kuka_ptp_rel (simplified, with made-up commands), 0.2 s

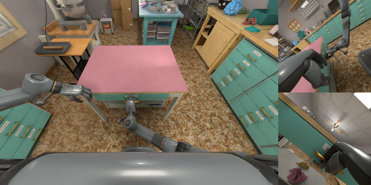R joints 10 2 -58 58 -91 -55 119, 517 78 11, 71 1 -71, 71 3 71, 0, tips 16 46 120, 24 52 123, 6 52 122, -13 50 119. L joints -1 101 -33 103 -28 50 78, 419 332 206, 3 -13 -99, -28 95 -14, 36, tips 17 -21 124, 26 -73 124, 6 -73 124, -15 -73 121. Torso joints 636. Base. Head 0 54. Camera 123 1 697, 58 0 -81, 0 -100 0

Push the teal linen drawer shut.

R: PTP_REL {A1 0.31, A2 -0.10, A3 0.12, A4 -0.33, A5 0.08, A6 0.13, A7 0.11}
L: GRIP(36.0)
